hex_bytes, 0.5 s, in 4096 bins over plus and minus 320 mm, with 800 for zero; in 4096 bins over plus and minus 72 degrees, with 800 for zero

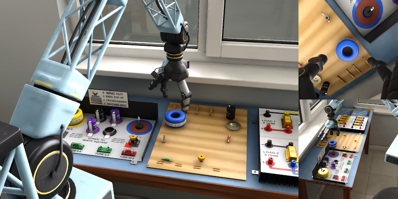R 67 727 1184, -1 100 -1, -53 0 85, 103, tips 0 -66 176, 30 122 160, 0 61 178, -30 125 157. Base. Camera 841, -2 52 85, 100 4 0

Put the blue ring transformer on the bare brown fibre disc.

7F57FB88980B8028156608008418018007EC80B8007C38008007E0818800800800
